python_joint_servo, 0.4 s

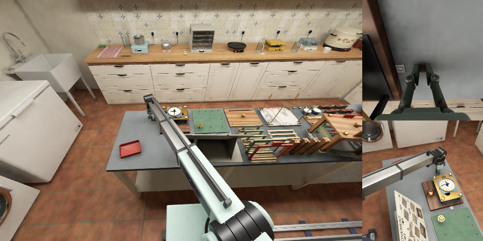R joints -25 80 218 233 0 -80 25, 864 377 17, 0 0 -100, 0 100 0, 15. Torso joints 711. Base. Head -2 48. Camera 34 167 900, 67 -3 -74, -4 -100 0
arm.servo_j([-0.434, 1.399, 0.218, 0.233, 0.000, -1.399, 0.432])
arm.gripper.move(0.015)
torso.move(0.711)
base.move(0.000, 0.000, 0.000)
head.move(-0.043, 0.831)

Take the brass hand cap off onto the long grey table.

arm.servo_j([-0.434, 1.397, 0.218, 0.233, 0.000, -1.397, 0.432])
arm.gripper.move(0.030)
